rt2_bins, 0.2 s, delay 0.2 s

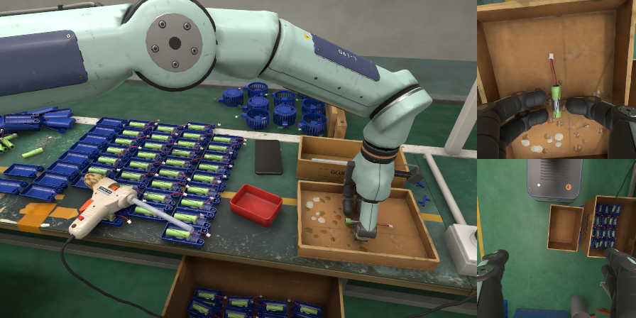R 530 48 257, 0 0 -100, 0 100 0, 152, tips 0 -92 177, 15 90 178, -15 90 178. L 711 565 12, 0 0 -100, 1 -100 0, 26, tips 0 25 159, 15 -23 160, -15 -23 160. Camera 551 78 528, -14 78 -61, 98 17 -1

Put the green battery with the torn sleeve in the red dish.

0 128 128 128 128 128 128 0 128 128 128 128 128 128 128 128 128 128 128 128 128 128 128 224 128 124 128 128 131 128 128 132 128
